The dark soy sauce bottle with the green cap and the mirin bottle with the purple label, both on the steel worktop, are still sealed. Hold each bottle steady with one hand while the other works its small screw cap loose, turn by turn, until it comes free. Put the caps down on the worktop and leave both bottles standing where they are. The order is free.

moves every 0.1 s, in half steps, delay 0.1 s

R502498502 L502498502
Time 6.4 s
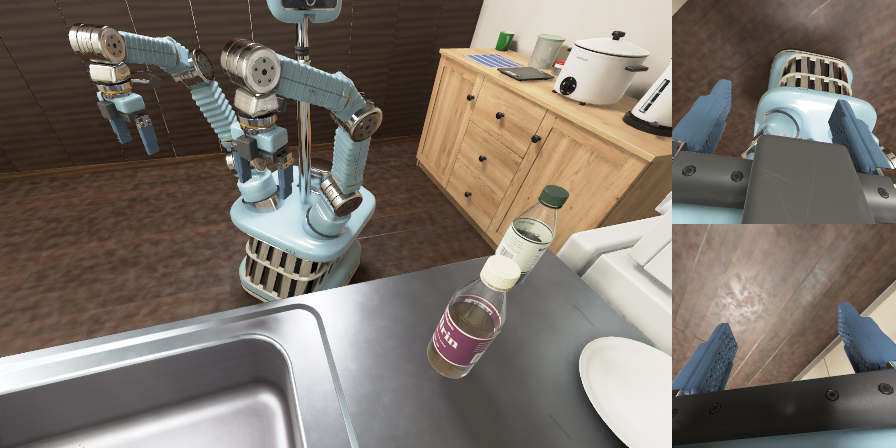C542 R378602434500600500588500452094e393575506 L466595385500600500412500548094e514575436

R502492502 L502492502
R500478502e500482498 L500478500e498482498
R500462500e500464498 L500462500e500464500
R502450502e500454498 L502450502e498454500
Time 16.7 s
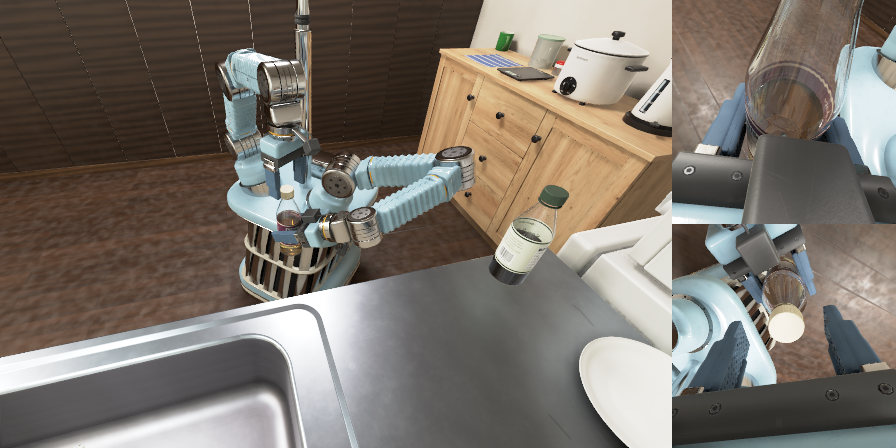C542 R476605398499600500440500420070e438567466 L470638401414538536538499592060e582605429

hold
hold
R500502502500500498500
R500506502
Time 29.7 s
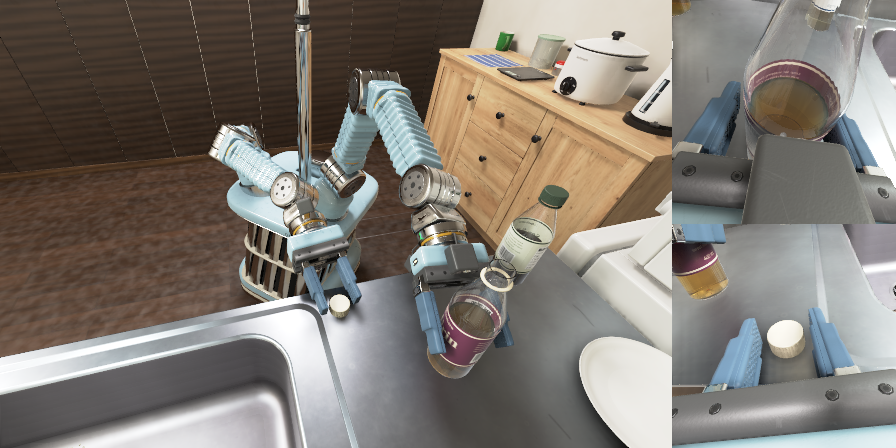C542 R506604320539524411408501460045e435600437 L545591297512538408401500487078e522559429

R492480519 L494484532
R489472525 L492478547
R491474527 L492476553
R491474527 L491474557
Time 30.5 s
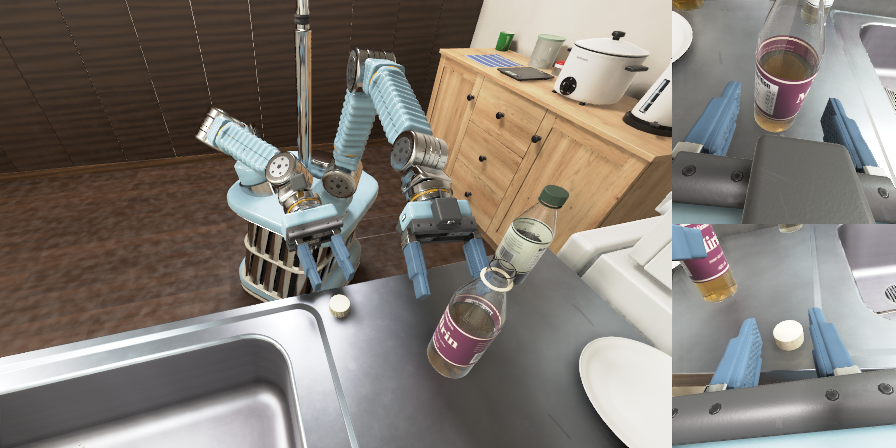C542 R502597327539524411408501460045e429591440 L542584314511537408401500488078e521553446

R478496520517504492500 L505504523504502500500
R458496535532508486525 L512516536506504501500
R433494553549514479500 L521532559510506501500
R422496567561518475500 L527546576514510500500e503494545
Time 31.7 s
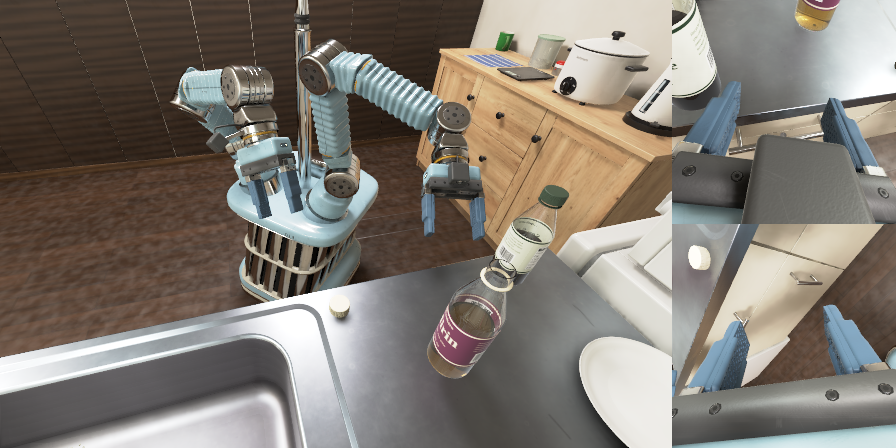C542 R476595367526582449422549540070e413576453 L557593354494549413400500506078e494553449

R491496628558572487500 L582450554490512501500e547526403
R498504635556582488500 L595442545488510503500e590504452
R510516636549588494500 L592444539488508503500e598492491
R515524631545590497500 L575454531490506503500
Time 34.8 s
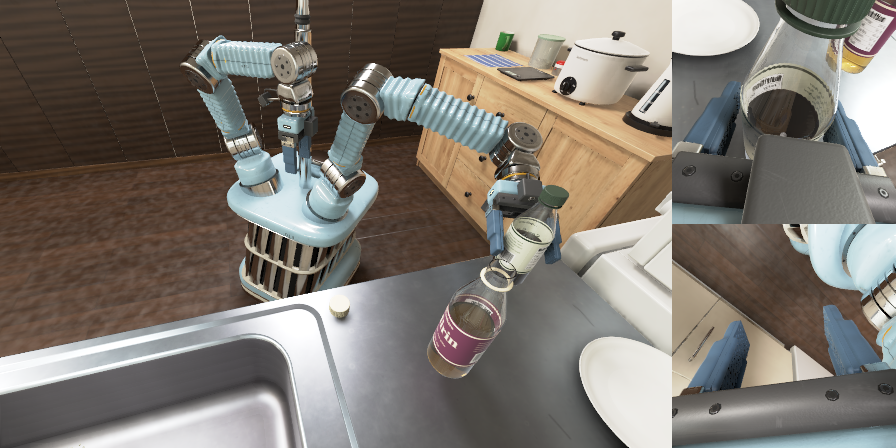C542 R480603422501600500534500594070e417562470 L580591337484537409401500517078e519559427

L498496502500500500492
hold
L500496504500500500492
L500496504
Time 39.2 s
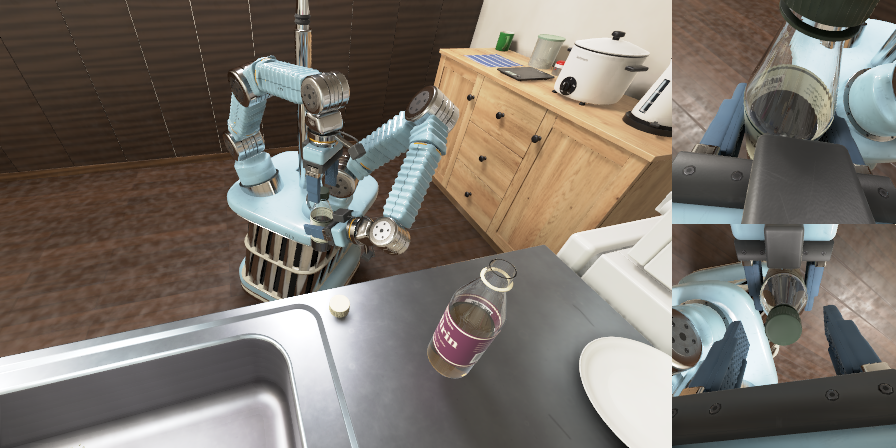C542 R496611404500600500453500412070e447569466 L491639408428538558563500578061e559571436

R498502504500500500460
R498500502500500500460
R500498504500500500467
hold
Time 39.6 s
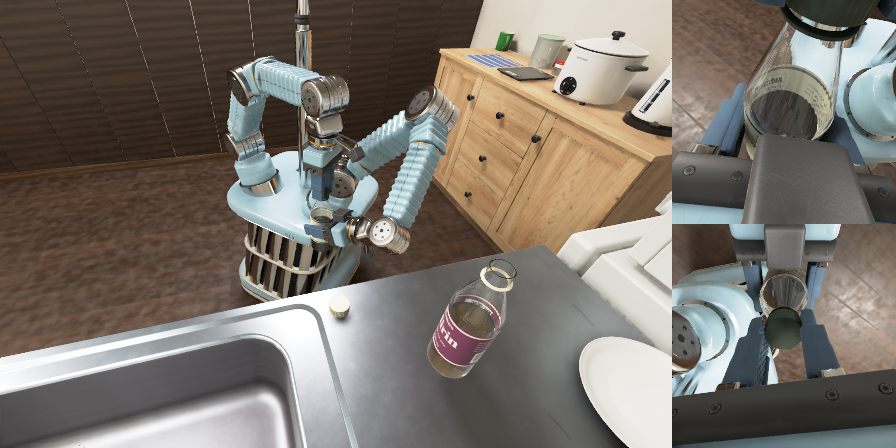C542 R496613405500600500453500412031e446569466 L491639408428538558563500578061e559571436

hold
R500498502500482500500
R500498502500462500500
R500496504500432500500
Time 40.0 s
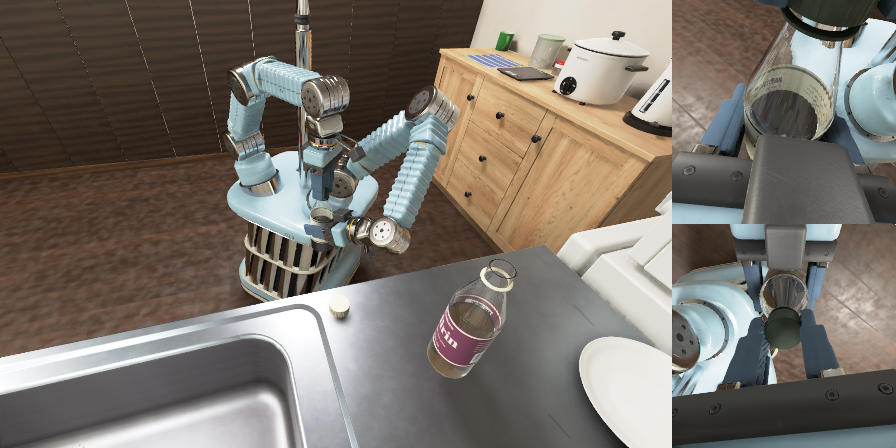C542 R496613405500600500456500410031e446569466 L491639408427538557562500579061e559571436

R500496504500404500500
R500496504500386500500
R500496504500382500500
R500496504500380500500
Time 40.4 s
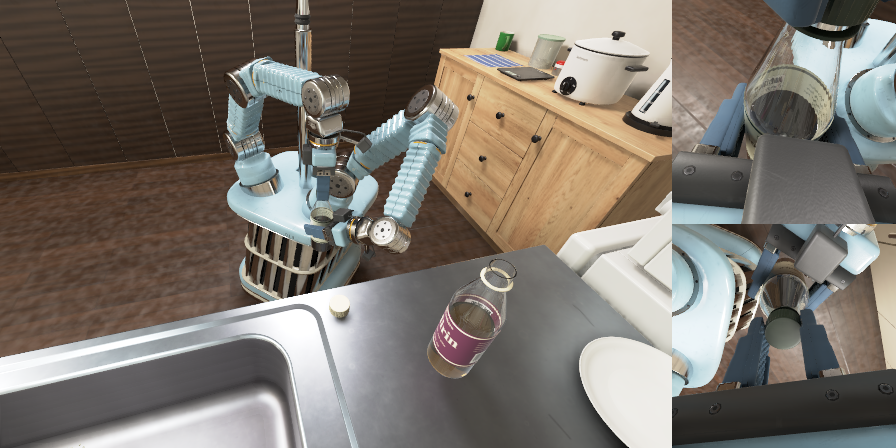C542 R496613405500600500516500401031e444569464 L491639408428538558562500578061e559571436

R500496504502382500500
R500496502502382500500
R500496502502382500500
R500496504502382500500
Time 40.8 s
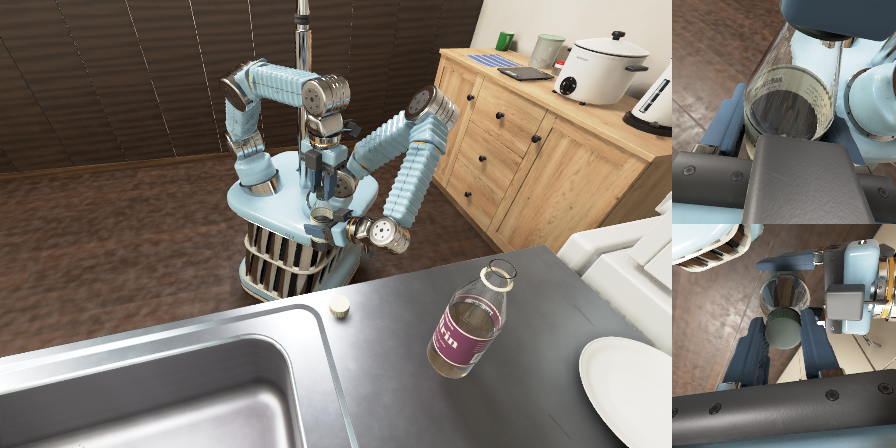C542 R496612405499600499586500448031e442571462 L491639408428538558563500578061e559571436

R500496504502382500500e486512480
R500496504502382500500
R498496504502384500500
R500496504502380500500
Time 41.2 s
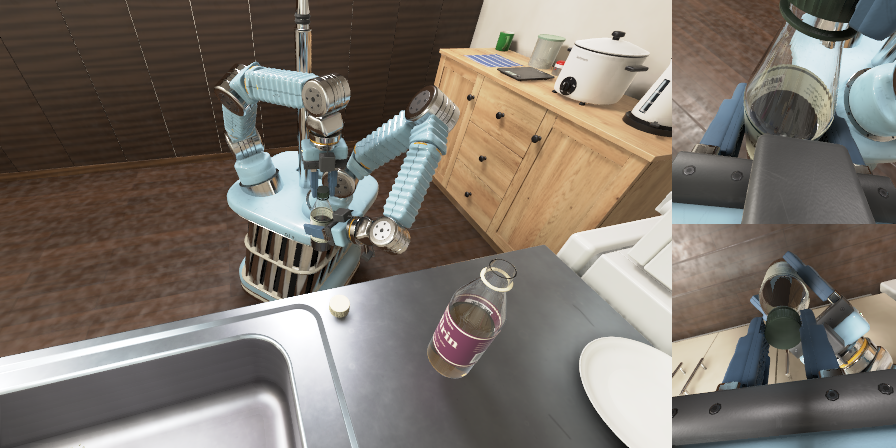C542 R496612405500600499595501530031e439572459 L491638408428537558563500578061e559571435

R500496504502380500500
R500496504502382500500
R498496504502384500500
R498496504502382500500
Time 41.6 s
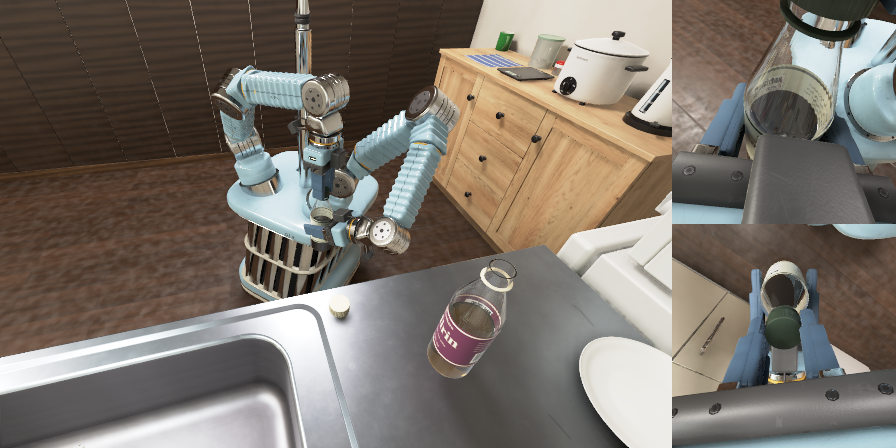C542 R496612405500600499539501592031e438574456 L491638408428537558563500578062e559571435

R500496504502382502500e498520484
R500494504500380502500
R498494504500382500500
R498494504502384500500
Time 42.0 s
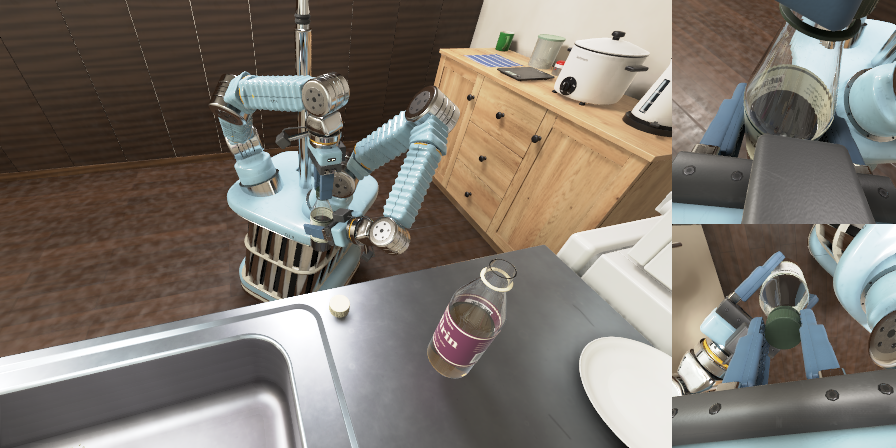C542 R496612405500600499455501589031e436577453 L491638408428537558563500578062e559571436

R498494504502382502500
R500494504500382502500
R498492504500380500500e502518484
R500494502500386500500e502518484
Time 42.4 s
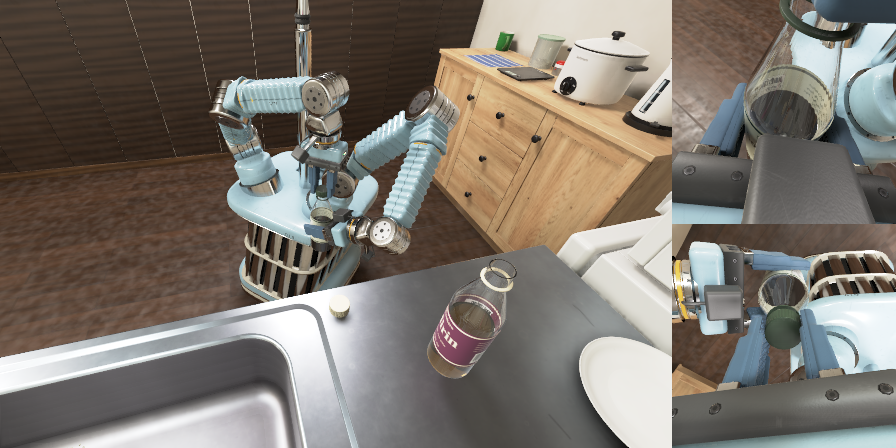C542 R496611405500600500403500525031e436579451 L491639408428538558563500578061e559571436

R500494502500396500500
R500494502500422500500
R498496502500448500500
R500498502500474500500
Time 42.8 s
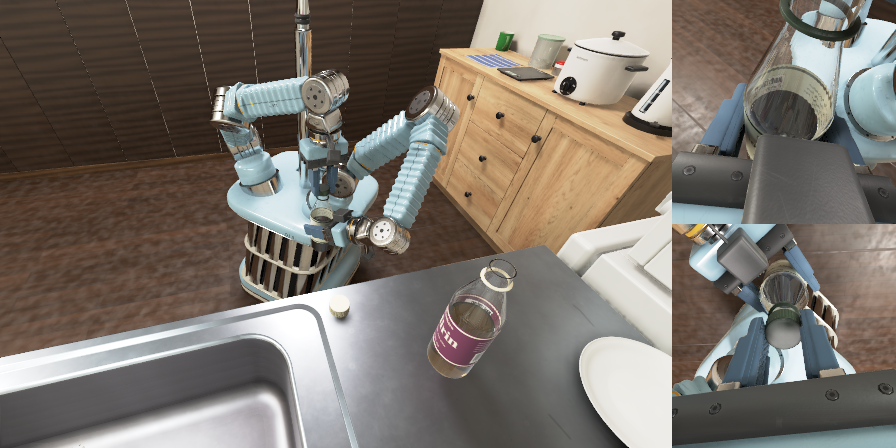C542 R496611405500600500411500454031e436581449 L491639408428538558563500578061e559571435

hold
R500496502500498500500
hold
hold
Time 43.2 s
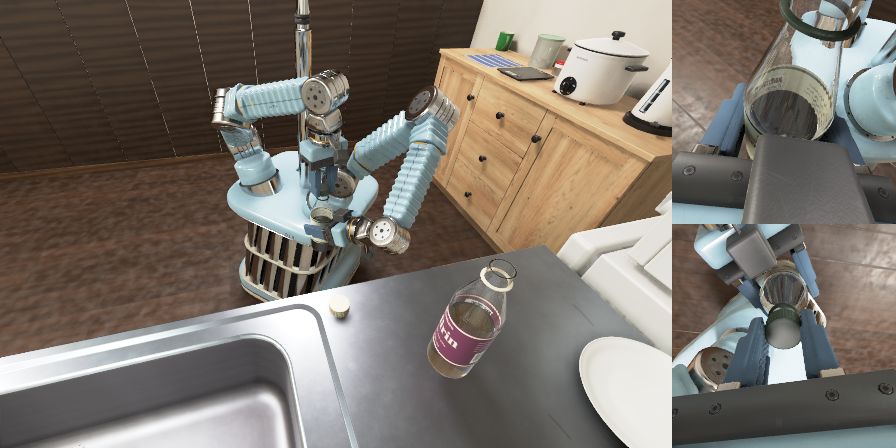C542 R496611405500600500417500444031e436582448 L491639408428538558563500578061e559571435

R500498504498500500517
hold
hold
hold
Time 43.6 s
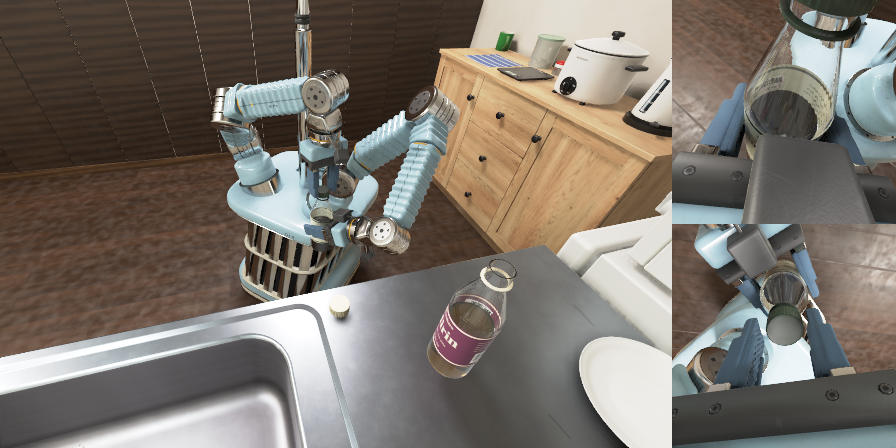C542 R496611405500600500418500443048e435582448 L491639408428538558563500578061e559571435

hold
R500498502
R500500502496500498500
R500502498485500490500
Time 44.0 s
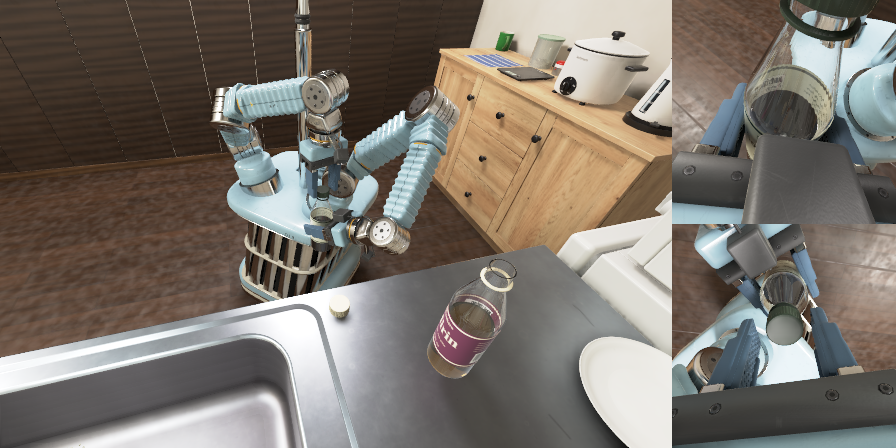C542 R496611405500600500418500443048e435582448 L491639408428538558563500578061e559571435

R500500496474502483500
R503494494459502471500
R505490495446500464500e381468535
R502488496438500459500e378470546
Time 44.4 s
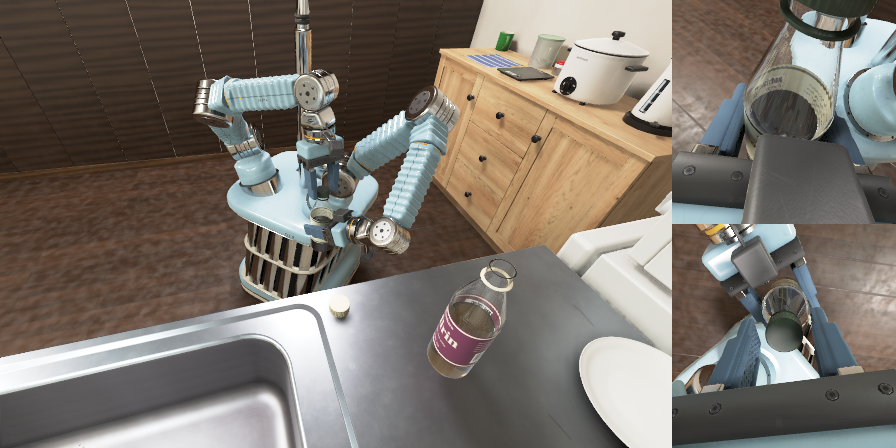C542 R496611403512598482417500444048e422577451 L491639408428537558563500578061e559571435

R504488498437500456500e388470560
R502488500435500456500e407468572
R500488502436498458500e431466577
R499490506444498463500e460468570
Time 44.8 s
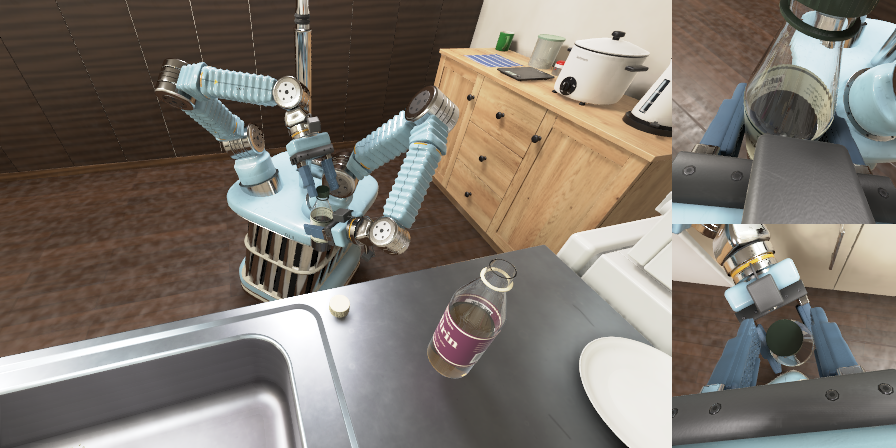C542 R497610402538572442416499445048e399570463 L491639408428537558563500578061e559572435

R499496508451498468500
R499498506457498471500
R500494504463498474500
R502490504470498478460
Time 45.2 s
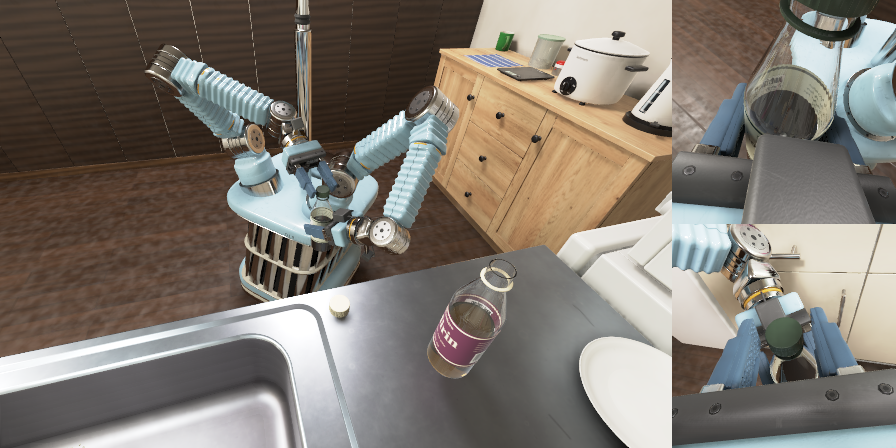C542 R497609403552536422417499444048e392567471 L491639408428538558563500578061e559572435

R502490504481500488460
R500494502493500495462
R502494502
L498496502
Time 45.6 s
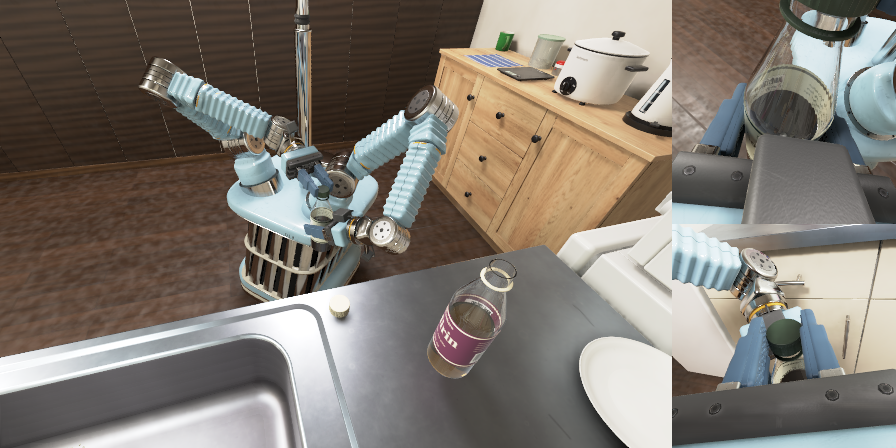C542 R497609403555520419417500444031e390572466 L491639408428538558563501578061e559571436

hold
hold
hold
hold
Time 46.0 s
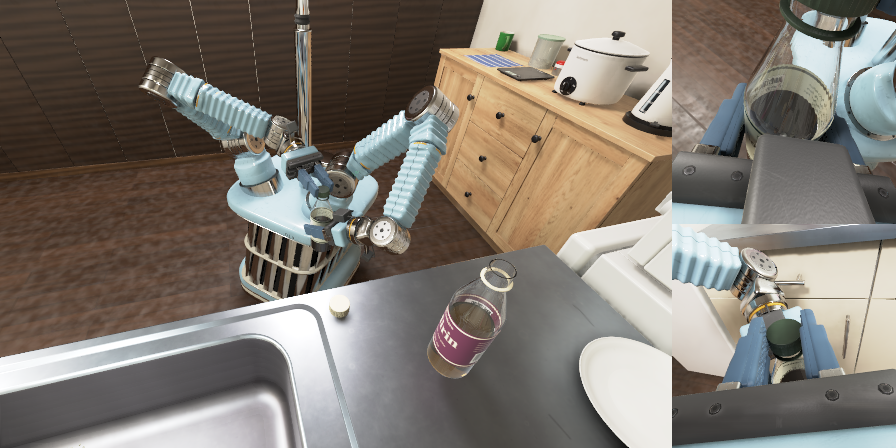C542 R497609403555520419417499444031e390572466 L491639408428538558563501578061e559571436

R502484502
R502470500 L500494502
R503452490 L506492497500496500500
R505438474 L515490490500490498500
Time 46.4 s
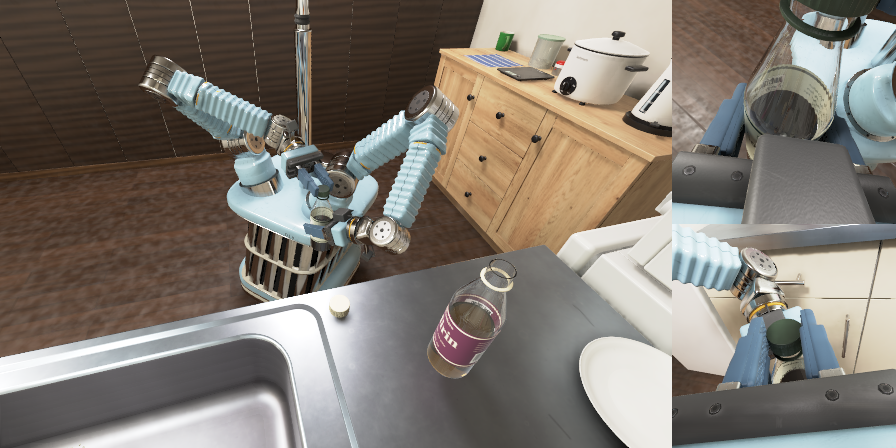C542 R497608403555522419417500444031e390571467 L491638408428537558563500578061e559571436

R504436446495504495500 L533480476498478500500
R507462422498506498500 L551454462500468500500e457458537
R511472407 L566440449500460500500e434448533
R513476401500504500500 L573434442500456500500e418452517
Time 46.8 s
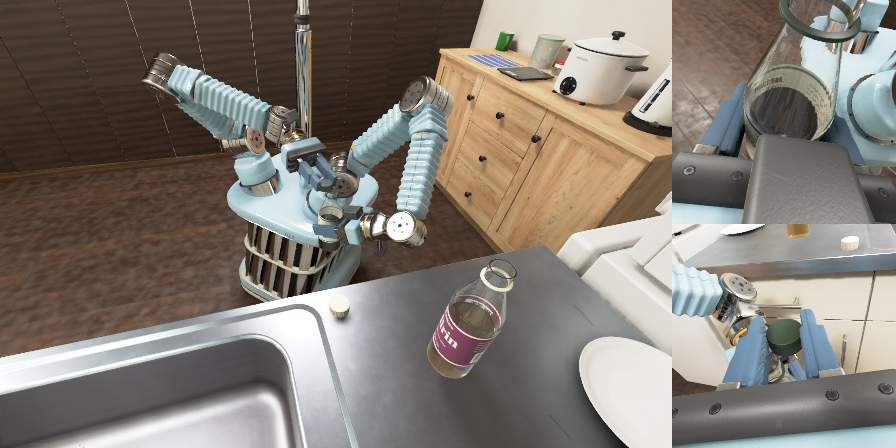C542 R499598392554519418416500445031e393570466 L498633403420538547551500586061e554566441

R518476399500506500500 L577430441500454502500e416464498
R524474398500506500500 L579428441500454502500e433478490
R526474400500506500500 L577428441500454502500
R527474403e564530451 L578426439500452502500
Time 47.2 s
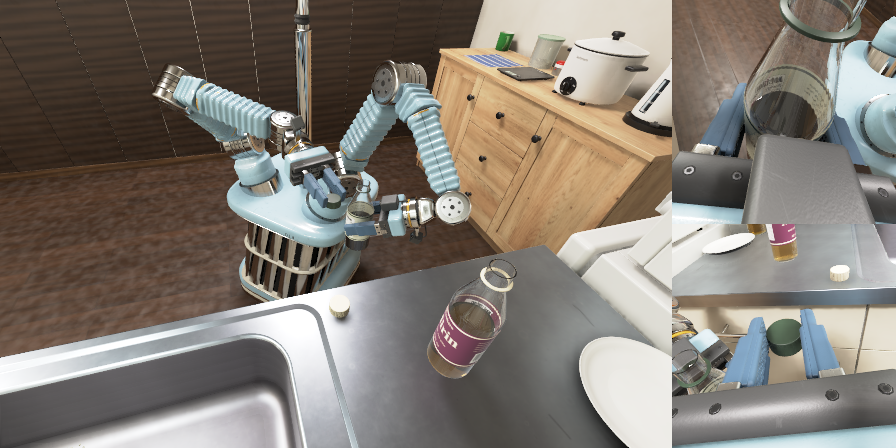C542 R503593371551519416415500448031e402574457 L514620390409538518520500598061e536557442

R529476403498504500500e570536452 L580424439500446502500
R531484403498504500500e578540453 L578422439500442502500
R533500407498504500500e582548453 L578422439500442502500
R533516409500504500500e586560454 L578422439500440502500
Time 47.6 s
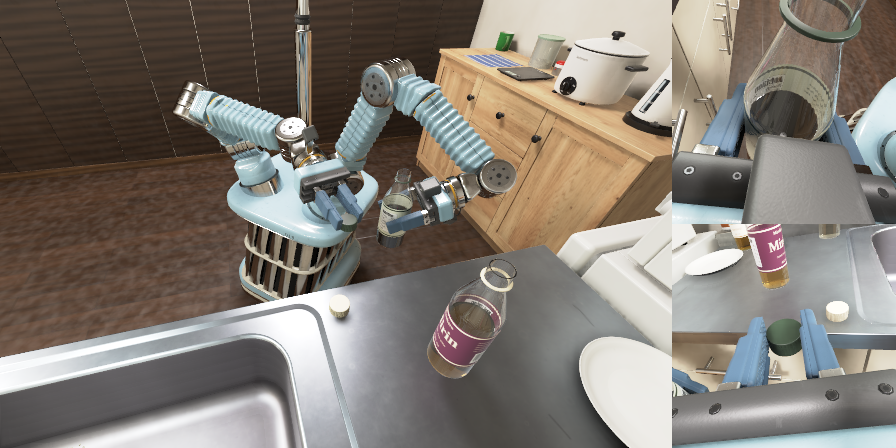C542 R510588350549519415413500450031e417581448 L531605377409538483482500598061e530556440

R534534411500504500500e592572456 L582422437500436502500
R534542415498504500500e595582463 L584426435500436502500
R528546433498504500500 L588442432500436502500
R520546450 L593458426498432500500
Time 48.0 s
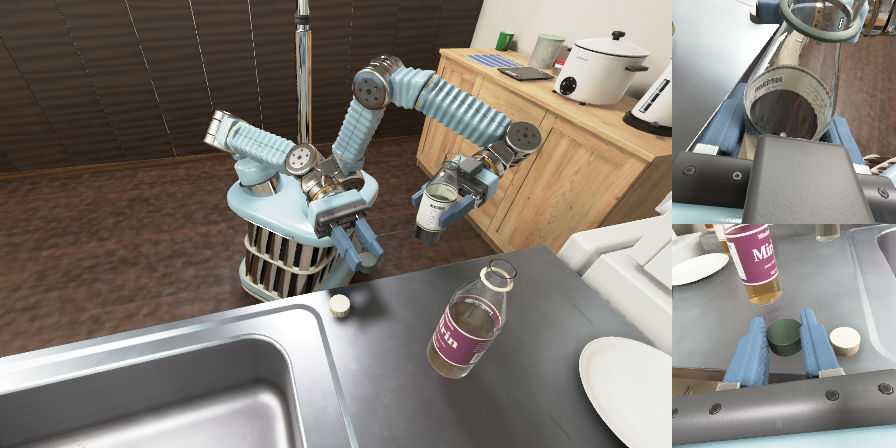C542 R517594331547519414412500453031e435594440 L548590363425538446442500581061e525556438

R511540473 L598474421498430500500
R503532492 L600486421500430502500
R500518502 L593496430500436502500
R500510504 L577504442500444500500
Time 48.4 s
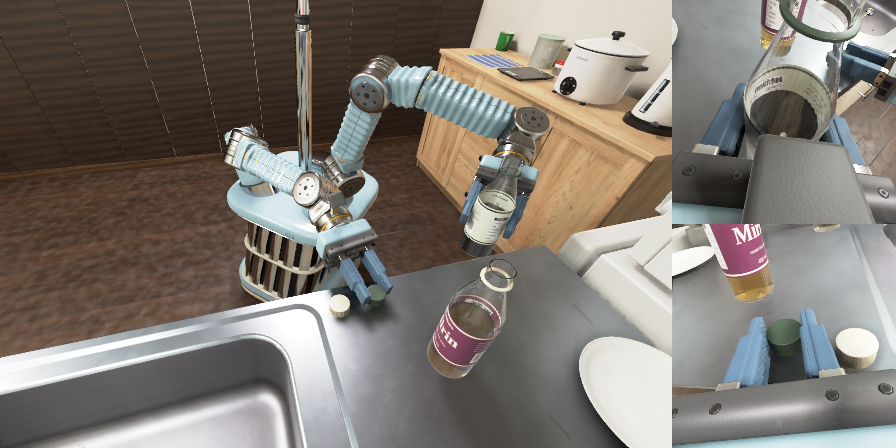C542 R520603324545519413411500454031e444603437 L568585347458537417411500545061e523557435

L551514464500462500500
L526520483500480500500
L511520495
L504514500500496500500
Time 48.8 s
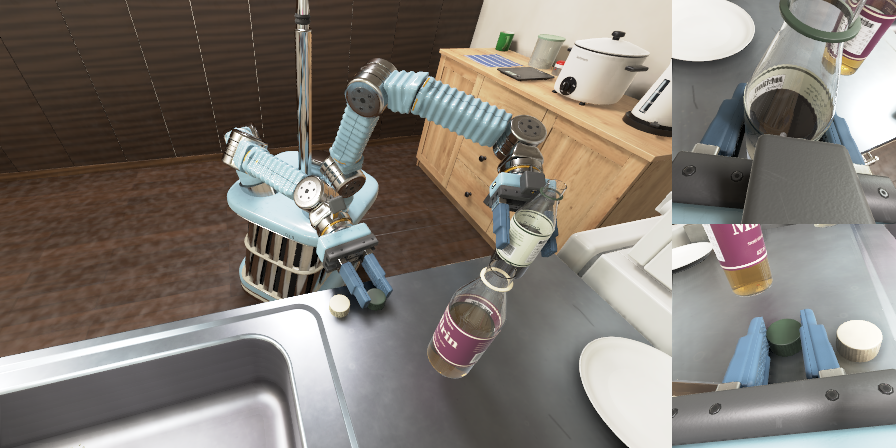C542 R520604324545519413411500454031e443604437 L580589338483538409402500519061e521557432

hold
L498498504
L498496504
hold
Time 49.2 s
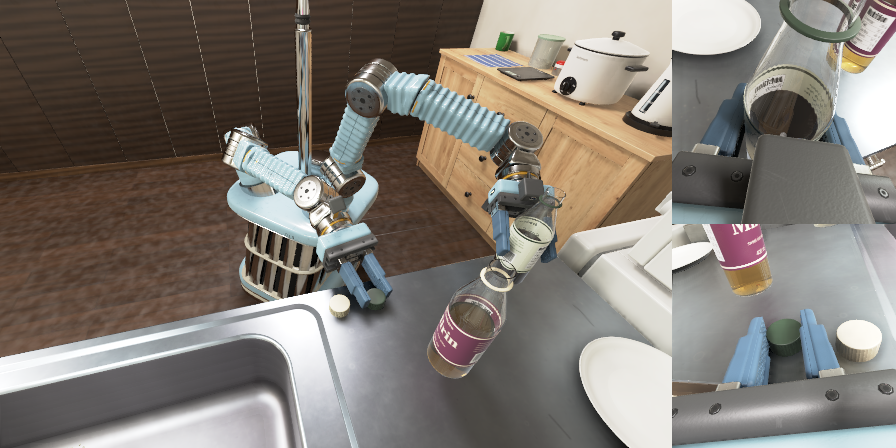C542 R520604324545519413411500454031e443604437 L581591338484538409401500517061e521558432

R500496504500500500514 L498498504498500500517
hold
hold
R498498502 L500494502
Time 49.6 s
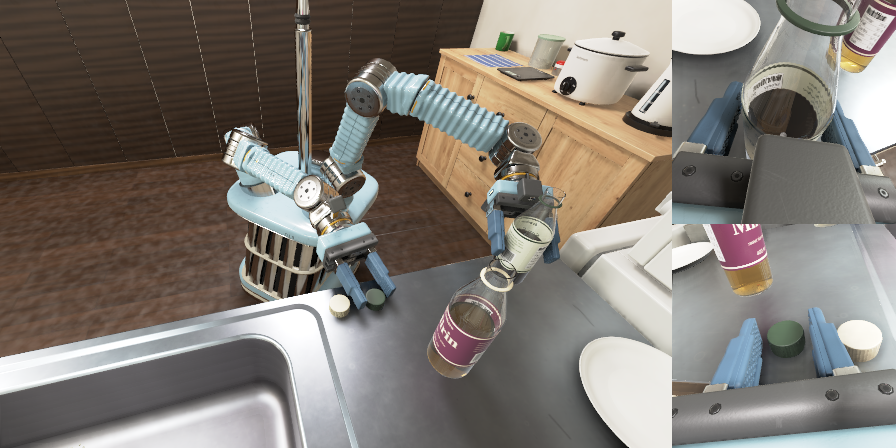C542 R520604324546519413411500454045e443604437 L581591338484537408401500517078e521557432

hold
hold
hold
R495488511 L500492514
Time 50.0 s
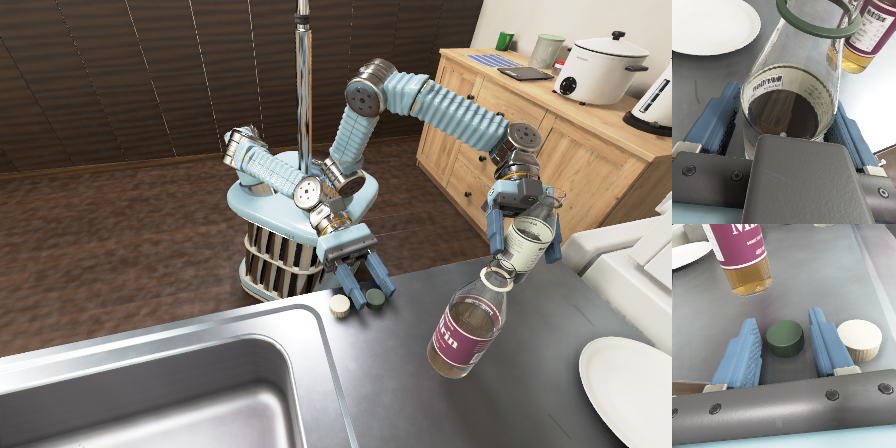C542 R520604324545519413411500454045e443604437 L581591338484537408401500517078e521557432

R492480519 L503486529
R484468534 L506476549
R478460548 L511472562
R471452561e435442521 L520468569
